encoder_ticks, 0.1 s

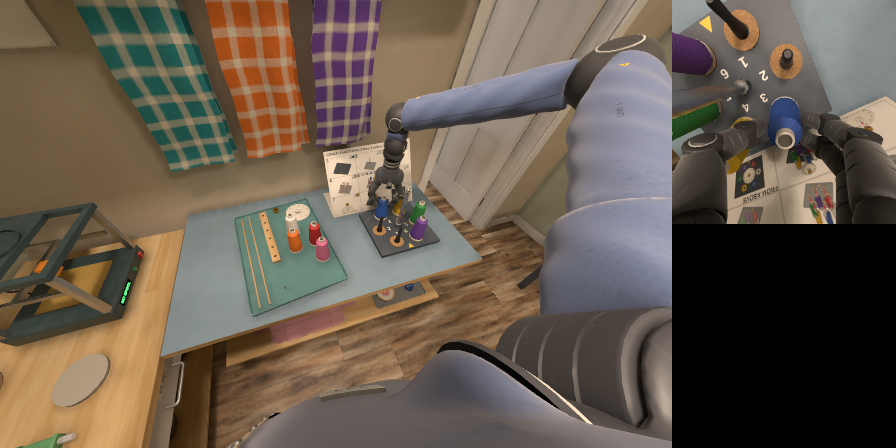R joints 109 52 -128 97 -66 8 74, 765 -458 117, 0 0 -100, 52 85 0, 44, tips 0 -34 177, 15 32 178, -15 32 178. Torso joints 778. Base. Camera 133 -33 763, 65 -21 -73, -31 -95 0
3283,2642,590,3153,1301,2139,2893,44,0,-34,177,15,32,178,-15,32,178,778,0,0,2048

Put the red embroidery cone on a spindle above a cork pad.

3303,2646,601,3163,1276,2149,2897,44,0,-34,177,15,33,178,-15,33,178,778,0,0,2048
